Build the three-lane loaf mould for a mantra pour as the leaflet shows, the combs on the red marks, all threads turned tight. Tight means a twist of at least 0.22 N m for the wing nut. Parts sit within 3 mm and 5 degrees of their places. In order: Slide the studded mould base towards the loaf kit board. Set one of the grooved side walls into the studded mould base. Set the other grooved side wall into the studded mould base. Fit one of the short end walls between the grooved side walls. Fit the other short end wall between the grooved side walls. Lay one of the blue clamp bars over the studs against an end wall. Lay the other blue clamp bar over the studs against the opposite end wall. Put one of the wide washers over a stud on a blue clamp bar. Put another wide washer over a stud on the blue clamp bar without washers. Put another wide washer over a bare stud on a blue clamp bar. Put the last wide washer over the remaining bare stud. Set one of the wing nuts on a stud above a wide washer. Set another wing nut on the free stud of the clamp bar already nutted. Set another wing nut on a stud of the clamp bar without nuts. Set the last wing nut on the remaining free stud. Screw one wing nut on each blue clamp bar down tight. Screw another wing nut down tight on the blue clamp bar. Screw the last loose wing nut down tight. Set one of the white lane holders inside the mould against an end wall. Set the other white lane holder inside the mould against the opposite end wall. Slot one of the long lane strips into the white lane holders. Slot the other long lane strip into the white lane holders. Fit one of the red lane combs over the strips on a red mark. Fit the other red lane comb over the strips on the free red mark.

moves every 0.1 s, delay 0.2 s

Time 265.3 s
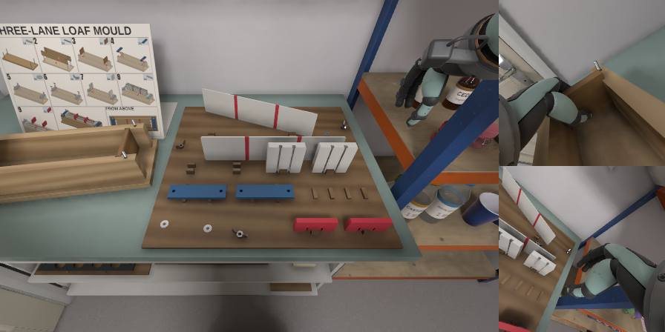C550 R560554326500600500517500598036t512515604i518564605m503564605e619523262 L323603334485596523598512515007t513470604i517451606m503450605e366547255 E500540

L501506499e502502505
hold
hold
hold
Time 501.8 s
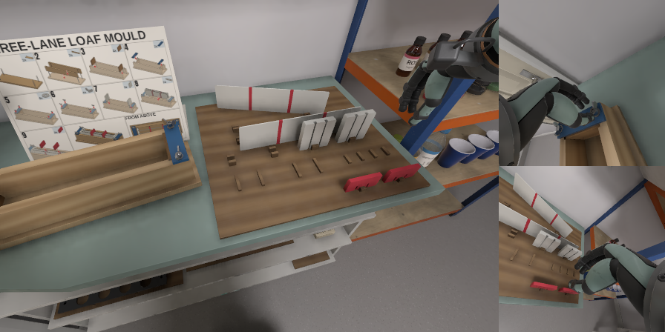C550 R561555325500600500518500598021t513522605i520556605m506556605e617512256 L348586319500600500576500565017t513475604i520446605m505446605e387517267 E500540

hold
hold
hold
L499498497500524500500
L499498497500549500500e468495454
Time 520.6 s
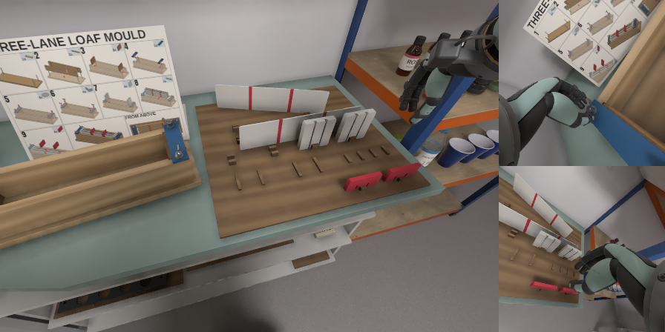C550 R561554325500600500518500598021t513522605i520556605m506556605e617513256 L346587320500600499505499400017t513475605i520445605m505446606e362538225 E500540

Re500500501 L499496499501540500500e499530530
L501497499500542500500t497499499e502542540
Re499498500 L502500500499543500500
L502499500499541500500
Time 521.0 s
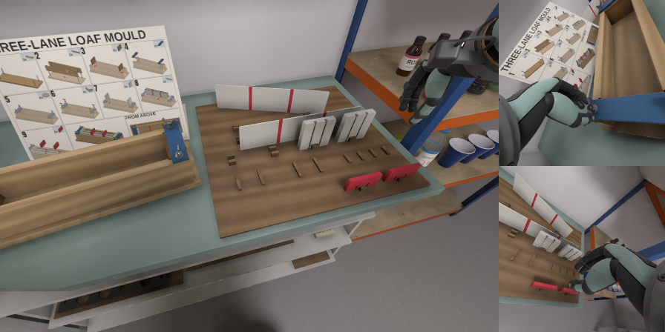C550 R561554325500600500518500598021t513522605i520556605m506556605e617513256 L346587321500600500445500416018t513476605i520446606m505446606e361545235 E500540

L503497499500533500500
L503494499500518501500
L501492498499498501500t499499500i500499500
L499491496499472500500t499498500i500499500
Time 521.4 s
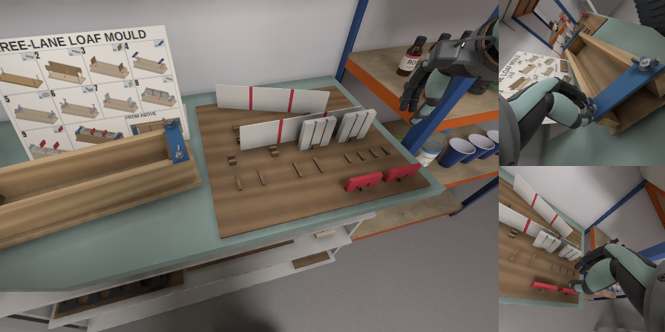C550 R561554325500600500518500598021t513522605i520556605m506556605e617512256 L347587321500600501409500458018t512477604i520447605m505446606e367553256 E500540

L498490495499452500500
L499491495500446500500t501499500e487484443
L501492496501445500500t501500500e494488452
L501493498501444500500e498484461
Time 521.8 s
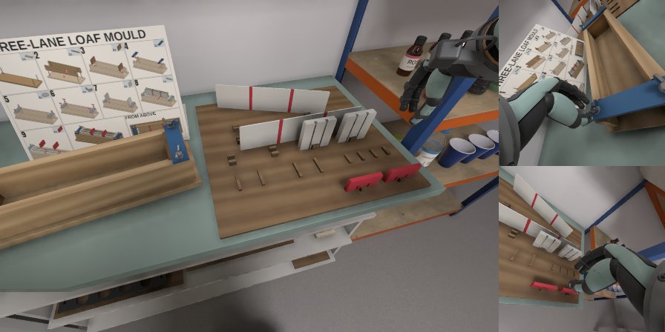C550 R561554325500600500518500598021t513522605i520556605m506556605e617512256 L346584320499600499448498415017t511475604i520446605m505446606e362548237 E500540

L501494498501443500500e501478473
L502496498501442500500e503476487
L502498498501441500500
L501498498500441500500
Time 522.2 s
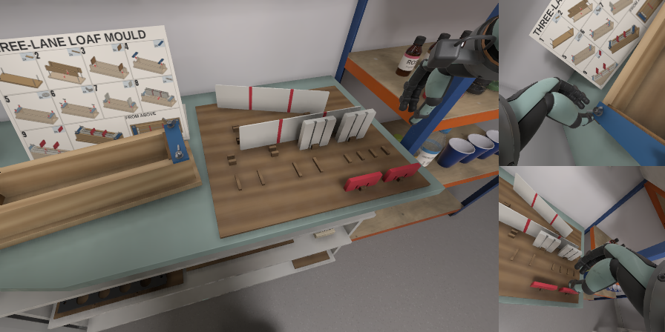C550 R561554325500600499518501598021t513522605i520556605m506556605e617512256 L346582320500600499521499402017t512475604i520446605m505446606e361542225 E500540

L501498498500441500500
L501498498500441501500
L501498497500440501500
L501497497499440501500
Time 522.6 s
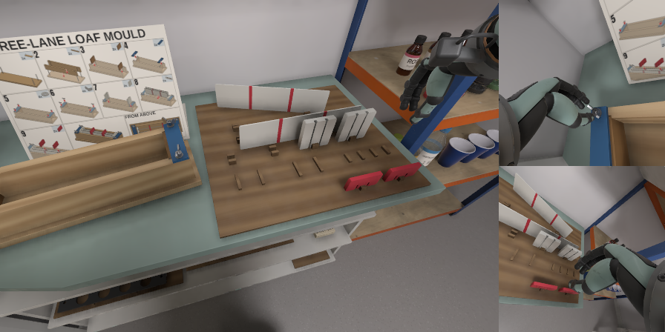C550 R561554325500600500518500598021t513522605i520556605m506556605e617512256 L347582319501600500594499465017t512475604i520446605m505446606e367525237 E500540

L500496498499441501500
L501497499500449501500t501500500e536492552
L501500499500460501500
L501507499500476500500
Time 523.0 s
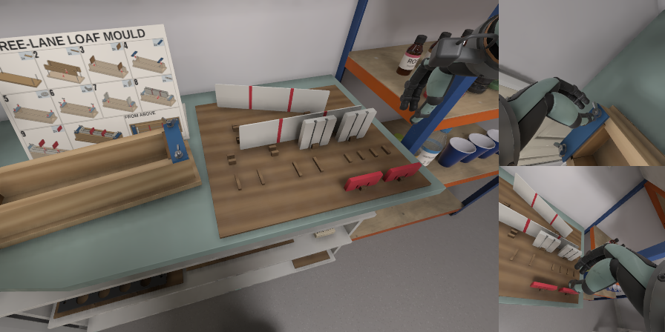C550 R561554325500600500518500598021t513522605i520556605m506556605e617512255 L347583319500600500588500548017t512475604i520446605m505446606e382515260 E500540

L500511499
L500507498
L500501498
hold
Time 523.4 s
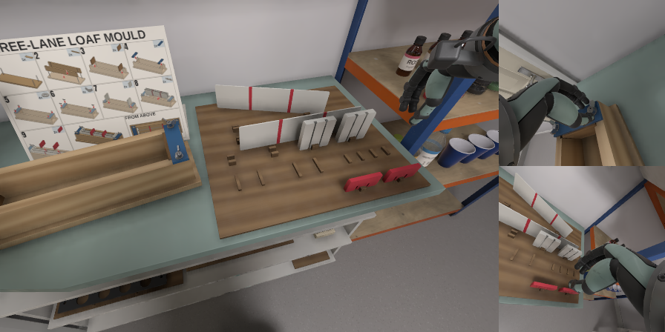C550 R561554325500600500518500598021t513522605i520556605m506556605e617512256 L348587319500600500576500565017t513475604i520446605m505446606e387517267 E500540

hold
L499498498500525500500
L499499498500550500500e468496456
L499498498500558500500
L499498498501558500500
